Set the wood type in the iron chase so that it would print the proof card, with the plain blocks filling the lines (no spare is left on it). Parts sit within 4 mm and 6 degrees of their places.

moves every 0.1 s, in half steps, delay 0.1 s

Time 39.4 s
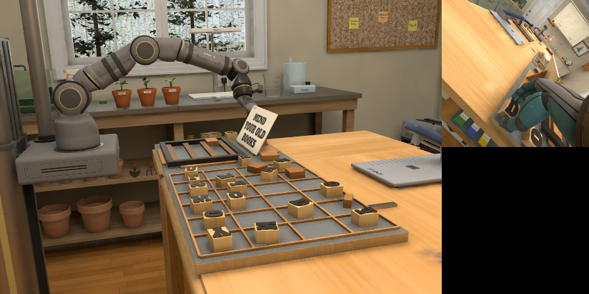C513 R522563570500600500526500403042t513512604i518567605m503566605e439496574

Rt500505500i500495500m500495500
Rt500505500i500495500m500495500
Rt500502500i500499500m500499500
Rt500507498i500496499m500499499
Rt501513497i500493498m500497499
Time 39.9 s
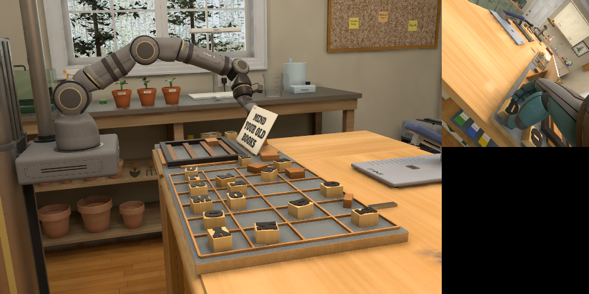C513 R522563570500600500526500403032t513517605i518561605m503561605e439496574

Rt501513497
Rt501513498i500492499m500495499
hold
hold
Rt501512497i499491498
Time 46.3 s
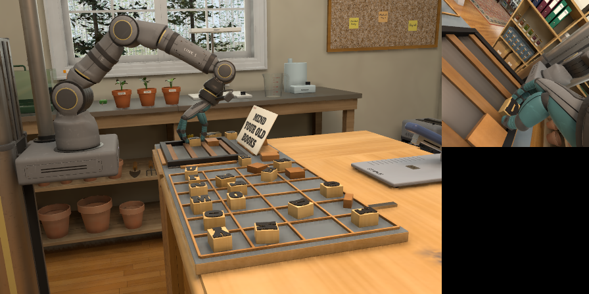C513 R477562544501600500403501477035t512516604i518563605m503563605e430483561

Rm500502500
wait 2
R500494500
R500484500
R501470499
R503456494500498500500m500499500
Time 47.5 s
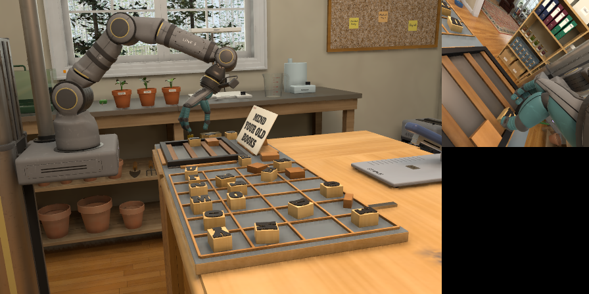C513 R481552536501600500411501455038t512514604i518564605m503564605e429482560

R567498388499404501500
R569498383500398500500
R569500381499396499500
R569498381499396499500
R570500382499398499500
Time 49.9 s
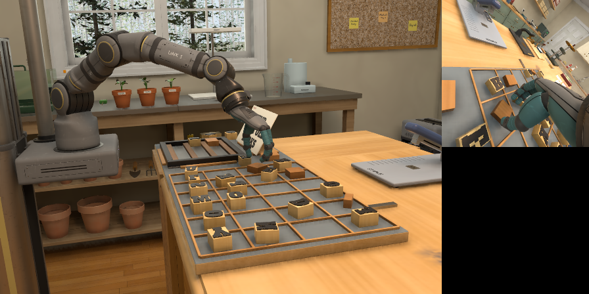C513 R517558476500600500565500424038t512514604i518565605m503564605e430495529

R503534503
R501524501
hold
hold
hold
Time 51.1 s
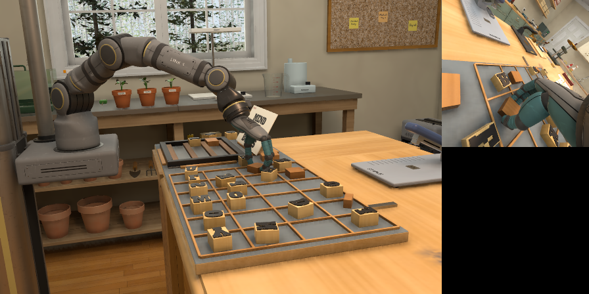C513 R518564476500600500565500424032t512517604i518561606m503561605e431497529

Rt501514497i500492498m500496499
Rt501512498
Rt501512498i500492499
Ri499491499m500496500
Rm500496499
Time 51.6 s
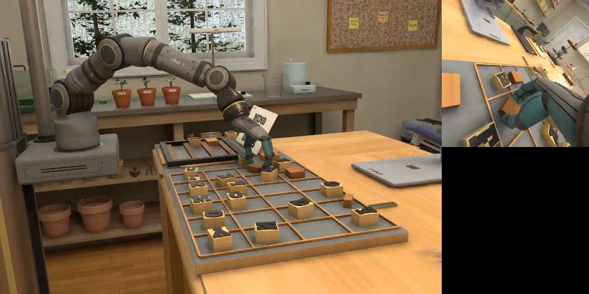C513 R518564476500600500565500424030t513519604i518561605m504561605e431497529

R500496500
R500486500
R500470500
R500448500
R500434500
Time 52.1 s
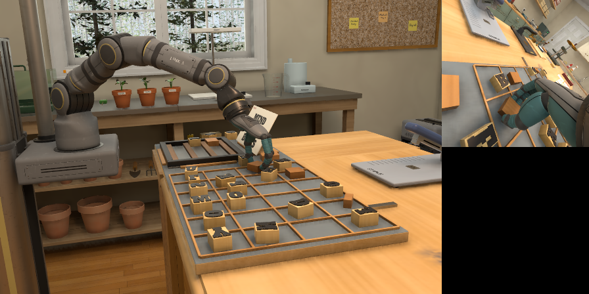C513 R518562476500600500565500424030t513518604i517560605m503561605e431497529

R499434501501504501500
R493444504501512501500
R481466512503528503500
R467482518501546501500t500513497
R450494527503568503500
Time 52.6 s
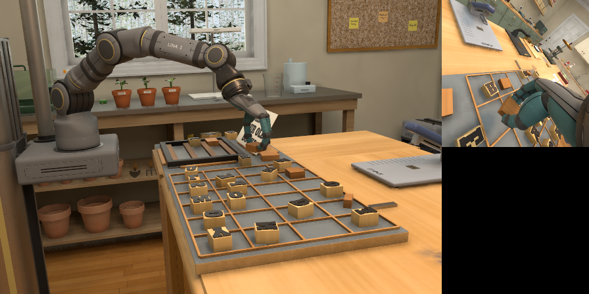C513 R517551477500600501561501421030t513518604i517560605m503561605e429493531

R439498533503584503500
R430498536504594504500
R427498536506598503500e505486535
R426498538504598501500e506492525
R426498538504600501500
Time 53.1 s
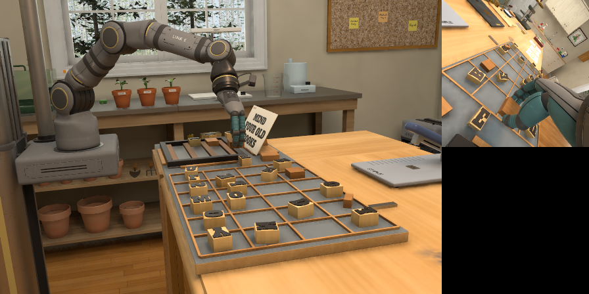C513 R503550484500600505501505400030t512519604i517560605m503561605e430487541

R426498538504600501500
R426500538506600500500
R426500538506598500500
R426502540506598497500
R428506539504598498500
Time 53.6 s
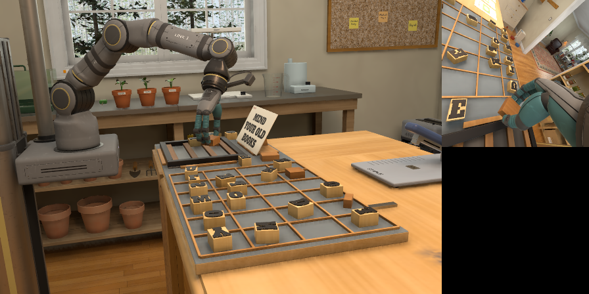C513 R488550491505600506436508423030t512519604i517560605m503561605e430486544

R430512539504594498500
R440518531504580498500
R451524525503564497500
R468524517501540499500
R483520509500522500500
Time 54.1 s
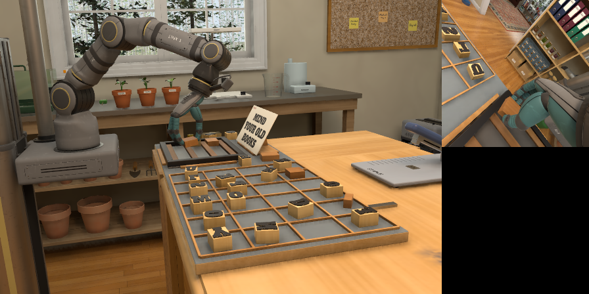C513 R476552497510599504406511468030t512519604i517560605m503561605e429485544

R496512504
R499506501
hold
R500500500
hold
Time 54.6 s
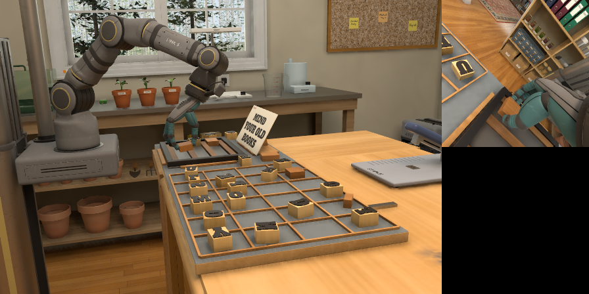C513 R474555499511599503403511478030t512519604i517560605m503561605e429484544

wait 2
R500508503499504499500
R500516503499506499500
R500526503
R500530500
R500528500
R499522501
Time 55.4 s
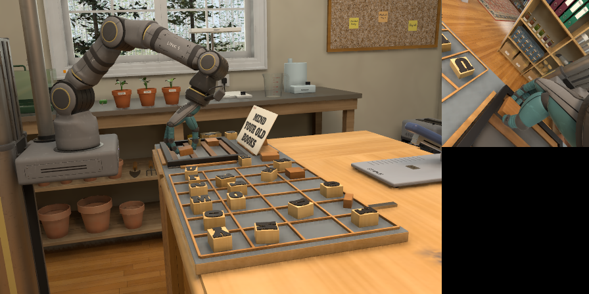C513 R474559499511599502403511480030t512519604i517560605m503561605e430486544

R497512500
R497506500
R499504499499500504500
R504504498498500511500
R507504498495500517500
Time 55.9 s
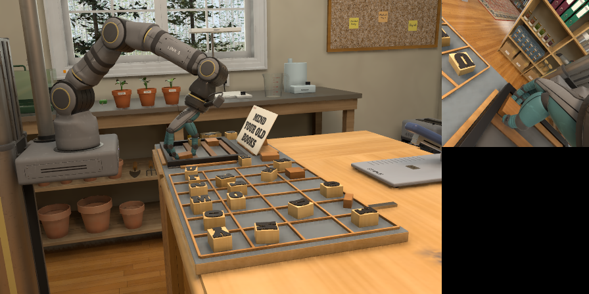C513 R473562499511599502403511480030t512518604i517560605m503561605e430486544

R507504498495500520500
hold
R503502500
R503500500500500503500
hold
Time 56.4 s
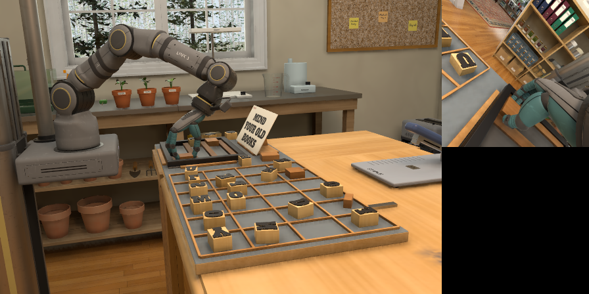C513 R474562498501600499402500480030t512519604i517560606m503561605e434491544

hold
R500500500
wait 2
Rt501506499i500496499m500498500
Rt500501500i500500501m500499500
Rt500499500i500501500m500501500
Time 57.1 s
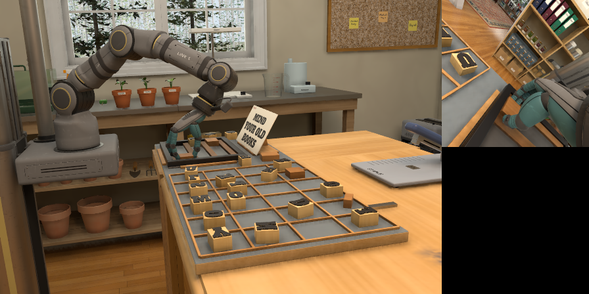C513 R474562498500600499402500480030t512518604i517560606m503561605e435492544

Rt500498500i500502500m500502500
Rt500498500i500502500m500503500
Rt500498500i500503500m500503500
Rm500501500
Ri500503500
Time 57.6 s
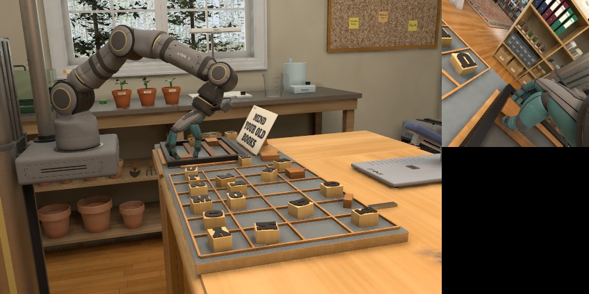C513 R474562498500600499402500480036t511515604i517563606m503565605e435492544

hold
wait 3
R500494500
R500484500i499501499
R500470500i500502500
R502454504t501499500i500500499
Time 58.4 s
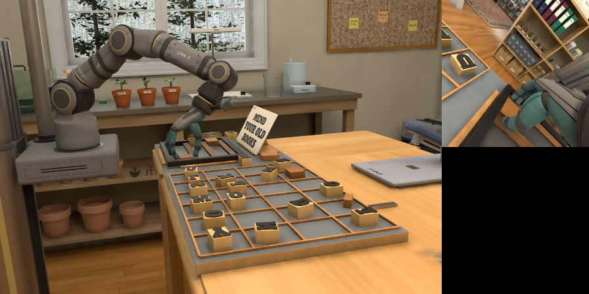C513 R474560498500600499402500480038t511515604i517565605m503564605e434491544

R505450518500496500500i501500500
R510452542500490500500i501499500e484472517
R518466574500480500500
R524480605500472500500i500499500
R531492631500466500500
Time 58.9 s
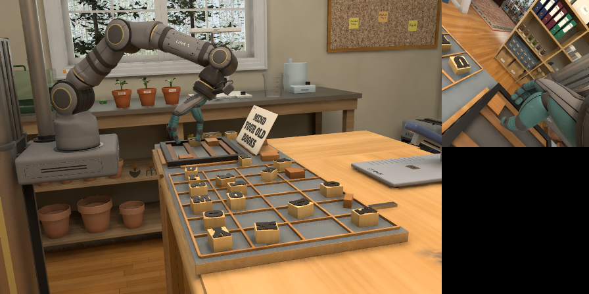C513 R476552506500600499404500473038t512514604i518565605m503564605e432487547

R533496646501462501500
R534498653501462501500
R534498653503460500500
R534504650503462500500
R534508648503462500500
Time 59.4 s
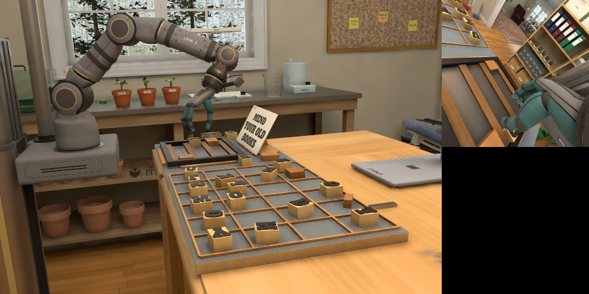C513 R482552536500600499414500448038t512514604i518565605m503564605e429482559

R529518632501466501500
R524526611500470500500
R518530577500480500500
R511526546500488500500
R505518521e508510500
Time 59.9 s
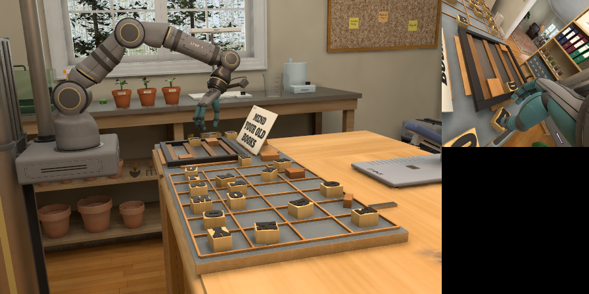C513 R488557561500600500428500431038t512514604i518565605m503564605e432485570

Re504504496
R500504500
hold
hold
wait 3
R501508499503498500500t501498500i500502500m500502500
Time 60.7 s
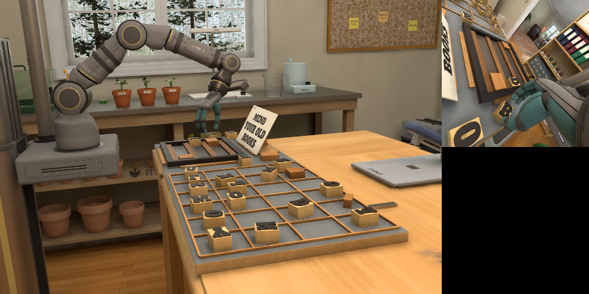C513 R488558562500600500428500430038t512514604i518565605m503564605e432485569

R503518497
R503528497m500502500
R501530499t500499500
hold
R500510500
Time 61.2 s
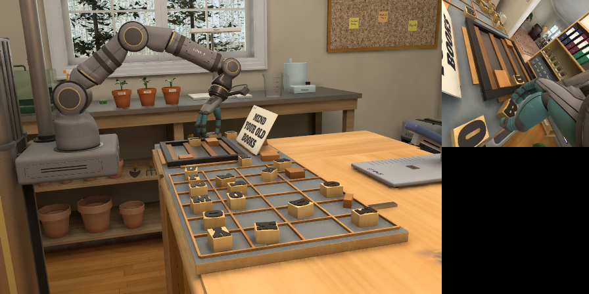C513 R488562562500600501429501430042t513512604i518566605m503566605e433486569

hold
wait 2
Rt500505500i500495500m500495500
hold
Rt500505500i500495500m500495500
Rt500504500i500495500m500495500
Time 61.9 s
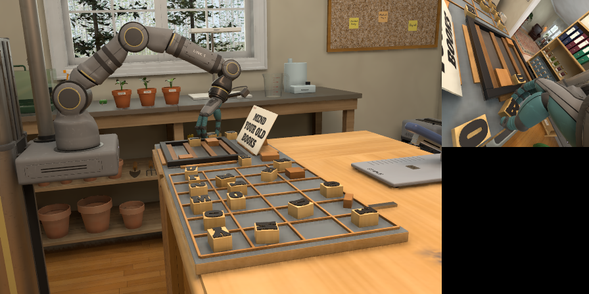C513 R488563562500600501429501430034t513516604i518562605m503562605e434487569

Rt500501500i500499500m500499500
Rt500506499i500497499m500499499
Rt501512498i500494499m500498499
Rt501513497i500493499m500496499
Rt501513497i500491498m500495499
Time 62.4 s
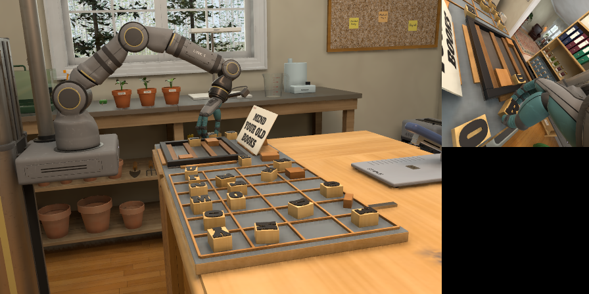C513 R488563562500600501429501430030t513518604i518561605m503561605e434487569

Rm500494499
hold
hold
R499492499
R500480497
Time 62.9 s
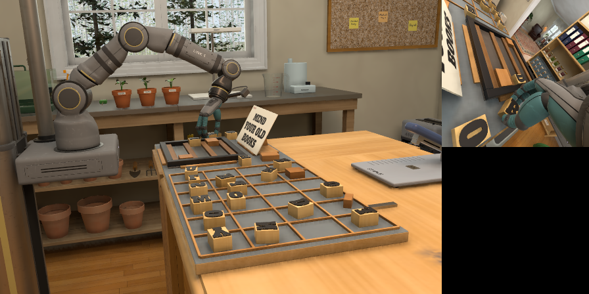C513 R488563562500600501429501430030t513518604i518560605m503560605e433487569

R500460497
R501440499
R500434497
R497440492500502500500
R494456475501506499500
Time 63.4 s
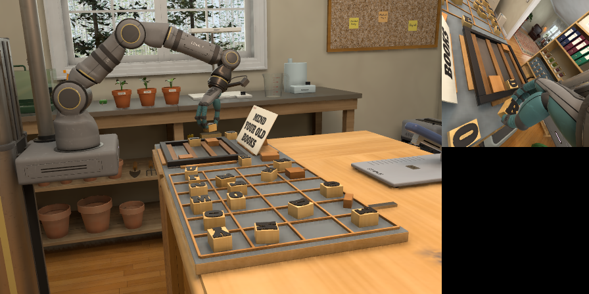C513 R488552561500600501429501430030t513518604i518560605m503560605e431484569

R486476451501514499500
R478490421503522497500
R469498399504528496500
R465498382505534494500
R462500374504536493500
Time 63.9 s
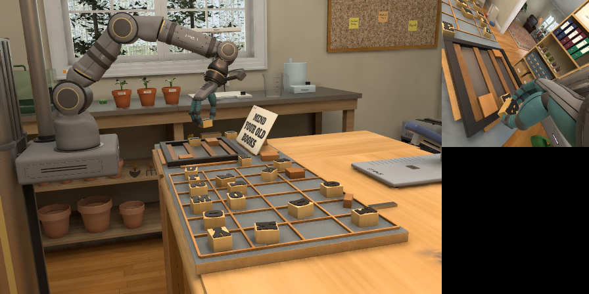C513 R484549546503600503419504441030t513518604i518560605m503560605e427480563

R461500372503536494500
R459500371503536494500
R461502372503536494500
R461506375503536494500e494504448
R466514388501532493500
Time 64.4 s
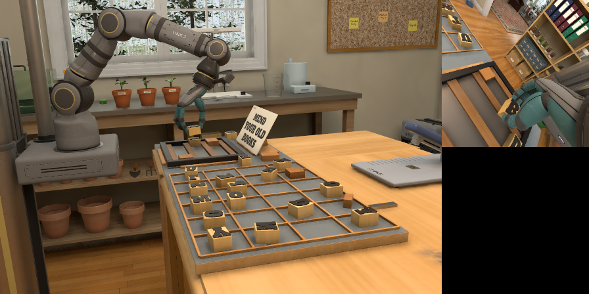C513 R477550522508600504408509462030t513518604i518560605m503560605e425478556

R472522407501526493500
R480524434500518494500
R489522462500510497500
R495514482500506500500
hold
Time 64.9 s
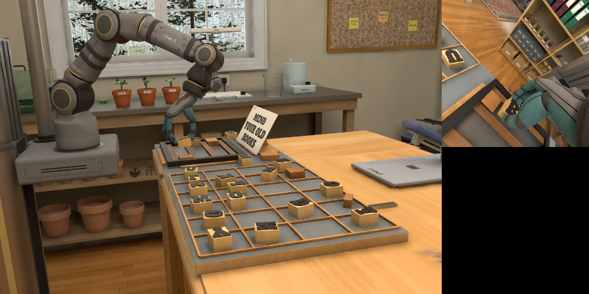C513 R472554506512599504403513477030t513518604i518560605m503560605e425480548

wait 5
R500500500
hold
hold
R500506503
R499512504500500497500
R499522504
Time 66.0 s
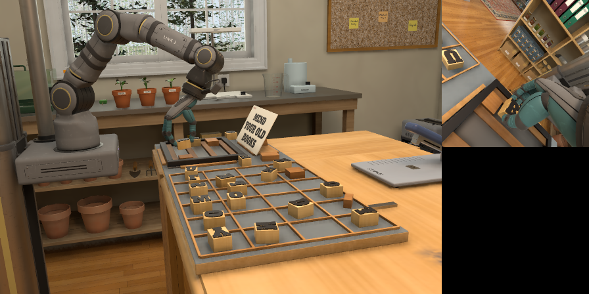C513 R472555506512599504403512478030t513518604i518560605m503560605e425480547

R500526503
R499526501
R500522500
R497514500
R497508500
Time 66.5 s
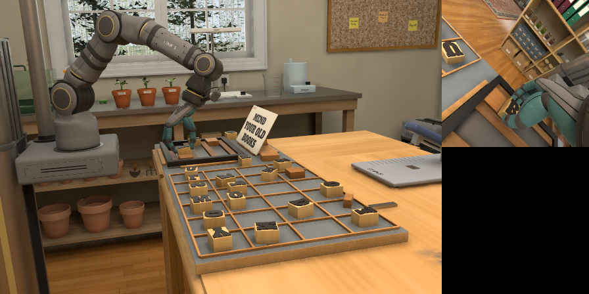C513 R471560506513599504403514478030t513518604i518560605m503560605e426481547

R499506499499500507500
R503506497498500514500
R508508497496500519500
R508508497495500520500
R507506498
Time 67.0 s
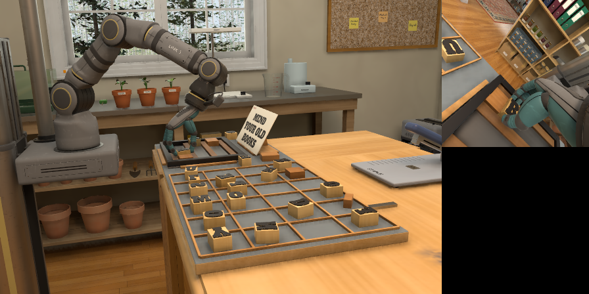C513 R472562506505600502403505478030t513518604i518560605m503560605e430485547

hold
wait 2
Rt500510498i499494499m501496499
Rt500503500i500498500m500499500
Rt500499500i500501500m500501500
Rt500499500i500501500
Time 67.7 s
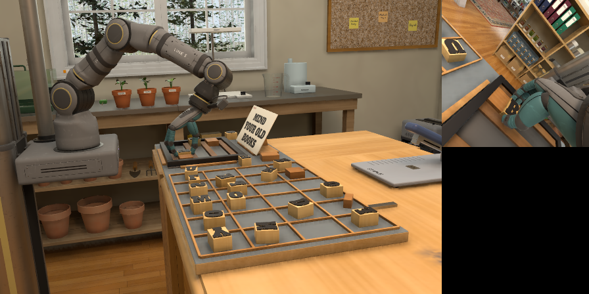C513 R472562506501600501403502478031t513517604i518560605m504560605e431486547

Rt500498500i500502500m500502500
Rt500498500i500502500m500502500
Rm500502500
Rm500502500
Ri500501500
Ri500501500
R500498500
R500488500
R501478499i500501500
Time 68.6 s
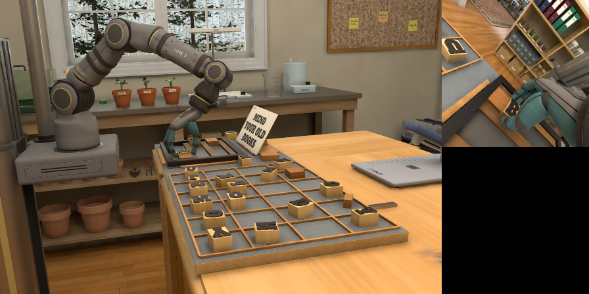C513 R472562506502600501403502478037t513514604i518564605m503564605e431486547

R500462497
R501454493500496500500
R504454479500484500500
R507462460499468501500
R512476435499448501500
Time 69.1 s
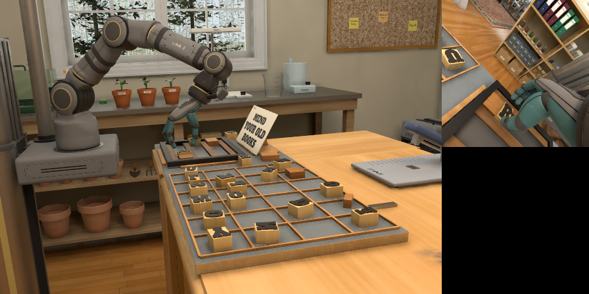C513 R472555505502600501403502475038t513514604i518565605m503564605e430485547

R516488416499432501500
R518494402500422500500
R520498395500416500500
R521498393500414500500
R521500390497412500500
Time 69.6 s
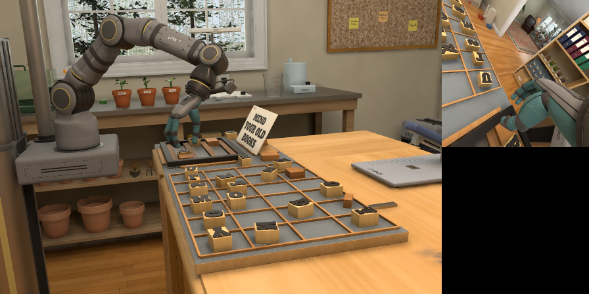C513 R475552488501600502424502435038t513514604i518565605m503564605e428484545

R519500392497412500500e473492464
R519502392496414499500
R520506395499414499500
R521512399499418499500
R516520413499430499500
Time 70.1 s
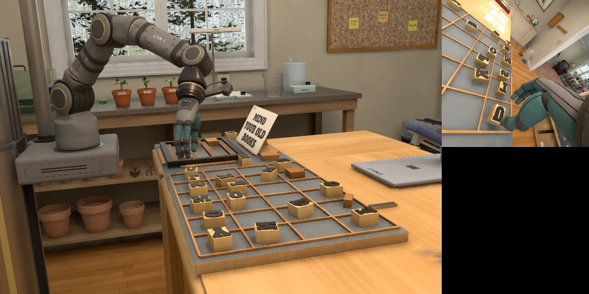C513 R480553464499600501482501402038t513514604i518565605m503564605e423484535

R514528430497444497500
R509528456498464496500
R505524477500480497500
R503514491
hold
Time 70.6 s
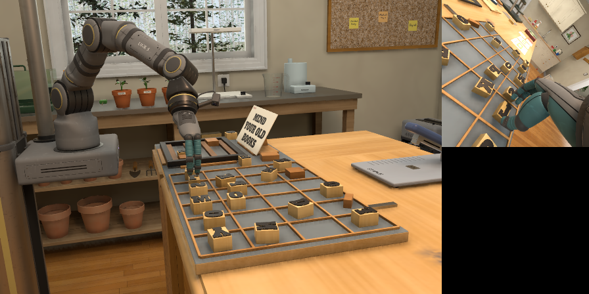C513 R482557452500600500514500401038t513514604i518565605m503564605e421487529

hold
hold
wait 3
R501510501t500499500m500501500
R501520501499502501500
R501530501
